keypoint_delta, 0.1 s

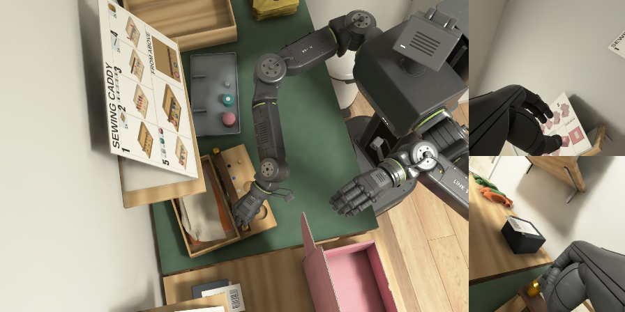R -27 1357 299, -17 94 -30, -68 -33 -66, 0, tips 18 37 67, 14 41 105, 5 37 62, -8 34 56, -18 32 50. L 181 968 260, -71 54 -45, 46 84 29, 26, tips 13 -20 104, 18 -59 105, 4 -59 105, -11 -60 102, -23 -61 92. Base. Camera 1458, -4 93 36, 100 4 0

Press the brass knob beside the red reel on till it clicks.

R499508499501501502501501502t500501501i500499500m500500500r500500500l500500500 L499500500498497498502504500t500500500i500500500m500500500r500501499l500500500 B500500500
